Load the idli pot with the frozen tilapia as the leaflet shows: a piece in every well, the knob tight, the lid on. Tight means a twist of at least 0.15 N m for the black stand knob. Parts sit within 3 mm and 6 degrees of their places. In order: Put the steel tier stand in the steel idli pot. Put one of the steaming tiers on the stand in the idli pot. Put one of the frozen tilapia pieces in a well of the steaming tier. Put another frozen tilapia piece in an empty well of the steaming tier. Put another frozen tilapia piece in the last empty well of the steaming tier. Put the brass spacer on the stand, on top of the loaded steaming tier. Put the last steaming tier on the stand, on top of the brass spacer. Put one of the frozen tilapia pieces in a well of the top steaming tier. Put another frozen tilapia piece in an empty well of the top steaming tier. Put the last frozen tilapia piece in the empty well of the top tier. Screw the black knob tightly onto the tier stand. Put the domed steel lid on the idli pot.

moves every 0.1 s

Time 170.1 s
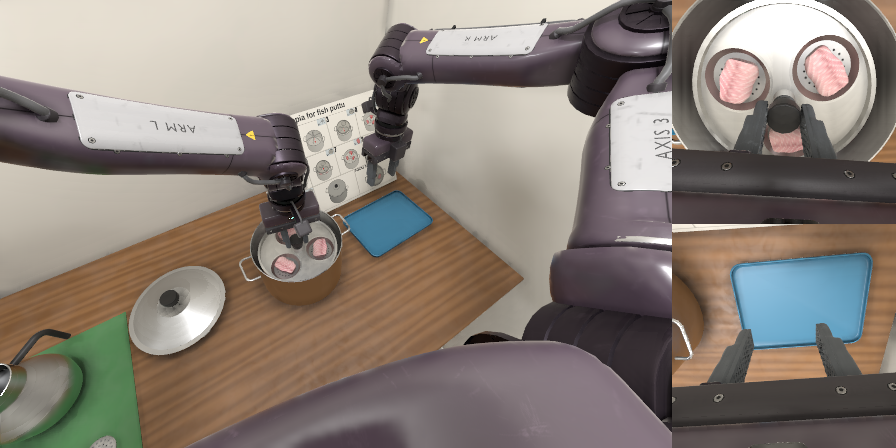C552 R530612374500600500583500556059e575523318 L477624332500600500403500476030e435517280

L499504499500553500500e502503502
L499504499500554500500e503503502
L499504499501554500500e502504502
L499504499501554500500e500505503
L499504499500554500500e500505503
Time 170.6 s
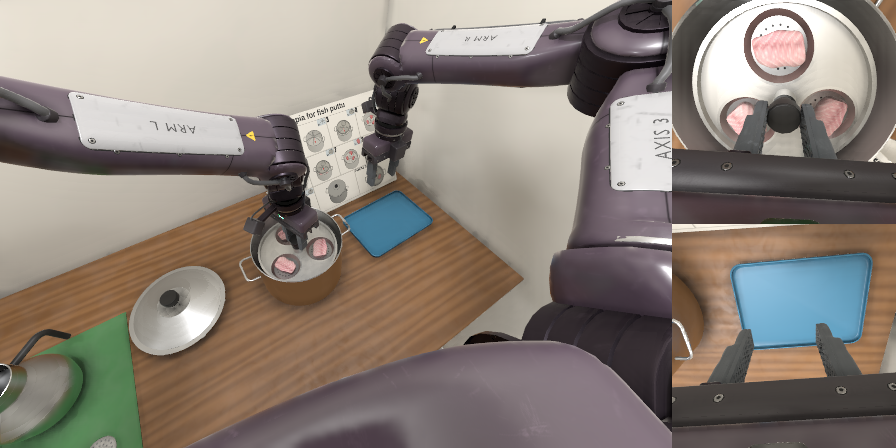C552 R530612374500600500583500556059e575523317 L477624332500600500429500571030e435517280

L499504499500554500500e503503502
L500504498500554500500e503503501
L500504498500553500500e502504502
L500505498500554500500e502504502
L500505498500552500500e501505503
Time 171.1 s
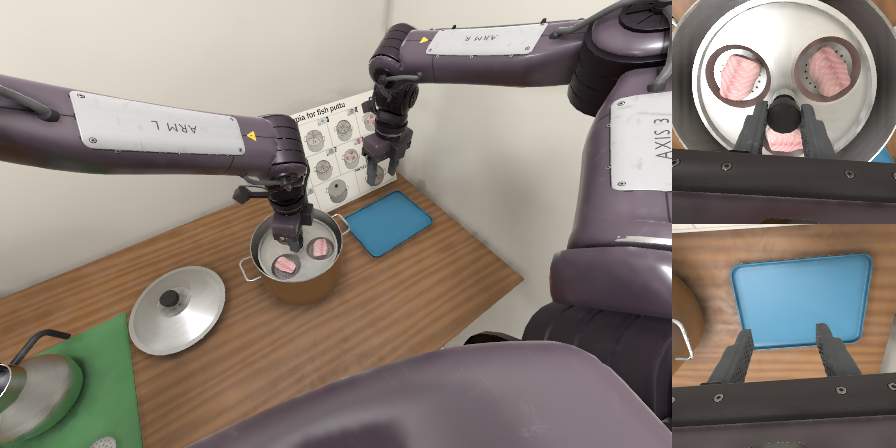C552 R530612374500600500583500556059e575523317 L478624332500600500523500597030e435517279

L500504498500545500500e500505503
L499504498500535500500e503501501
L499504498500520500500
hold
hold
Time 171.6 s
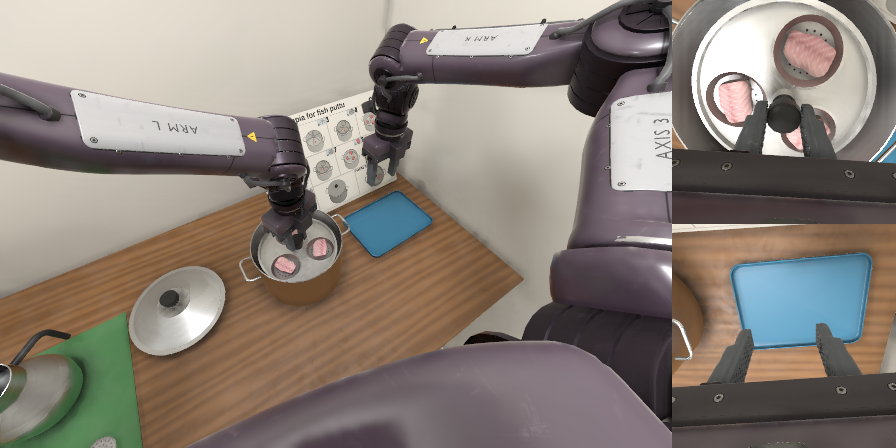C552 R530612374500600500583500556059e575523317 L477624332500600500560500580030e436516279

hold
L500504498500505500500
L500504498500509500500
L500504498500509500500
L500504498500507500500
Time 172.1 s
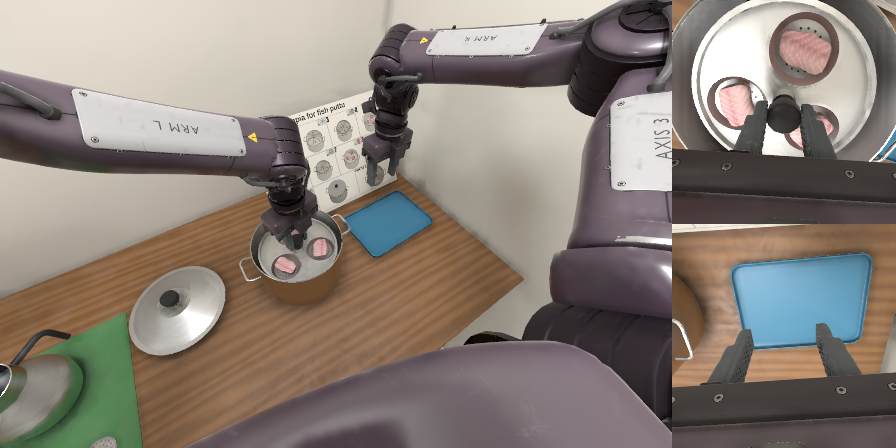C552 R530612374500600500583500556059e575523317 L478624332500600500568500574030e437515279

L499504498500505500500
hold
hold
L499504498500505500500
L500504498500509500500
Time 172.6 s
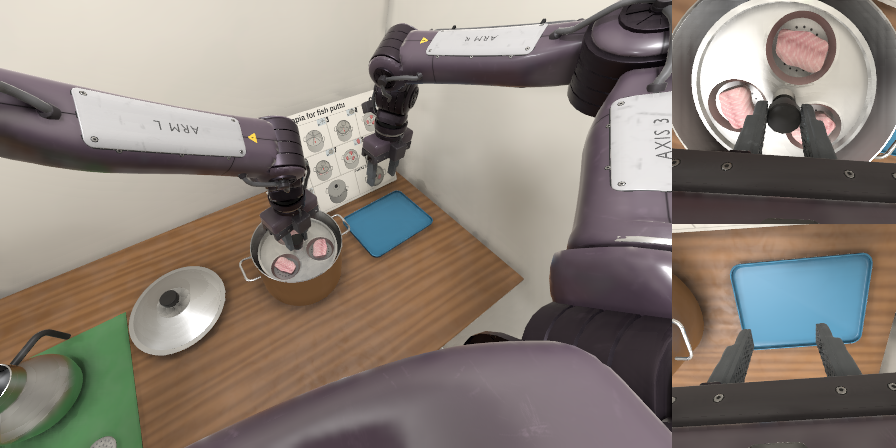C552 R530612374500600500583500556059e575523317 L477624332500600500572500569030e437515279

L500504498500509500500
L500504498500507500500
L499504498500505500500
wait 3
L500503498500501500519
L500502498
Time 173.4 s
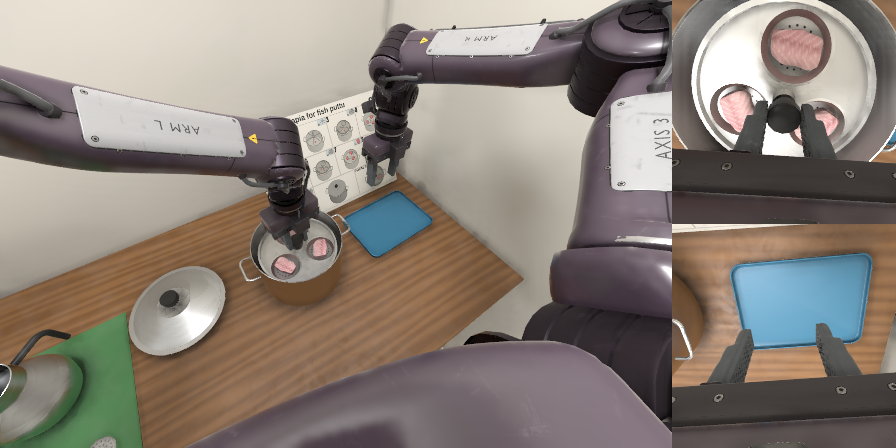C552 R530612374500600500583500556059e575523317 L477624332500600500577500563030e438514278

hold
hold
hold
L499498498
hold
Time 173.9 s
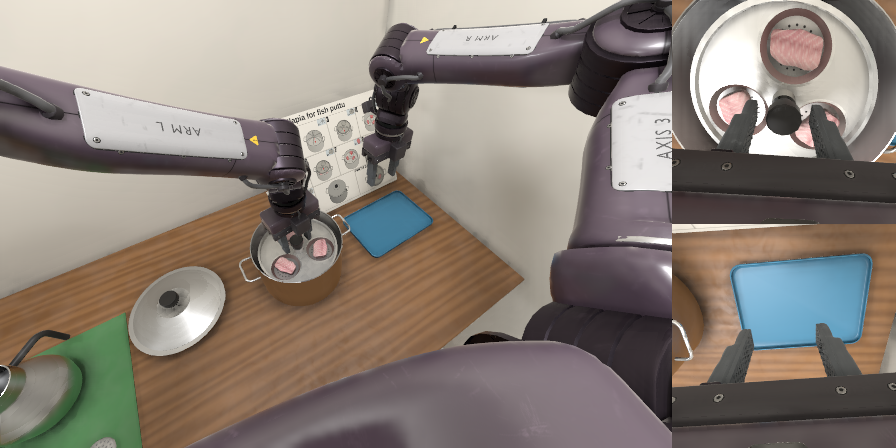C552 R530612374500600500583500556059e575523317 L478625332500600500578500563049e438514278

hold
hold
L500493499
L498485498500499500509
L490476494500496500500
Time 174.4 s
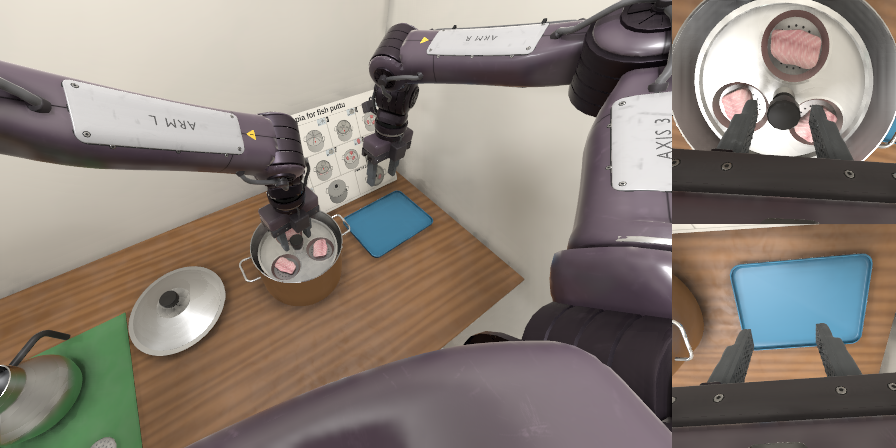C552 R530612374500600500583500556059e575523317 L477621332500600500577500563049e437512277

L480472490500493500500
L466480486500487499500
L455491482500481499500
L446497480500478500500
L443500478500477500500
